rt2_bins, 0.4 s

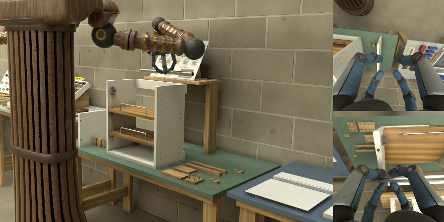R 578 -252 584, 24 0 -97, 78 60 19, 28, tips 0 -24 176, 21 -5 175, -4 23 176, -22 5 175. L 423 552 618, 20 0 -98, -69 71 -14, 50, tips 0 35 178, 35 0 179, 0 -35 178, -35 0 178. Base. Camera -1280 -1633 726, 79 58 -16, 59 -80 2

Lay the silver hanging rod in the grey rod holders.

0 119 212 121 135 144 136 239 128 129 128 128 128 128 129 127 127 130 127 127 128 128 128 128 128 128 189 128 128 128 128 128 128 128 128 128 128 128 128 128 128 128
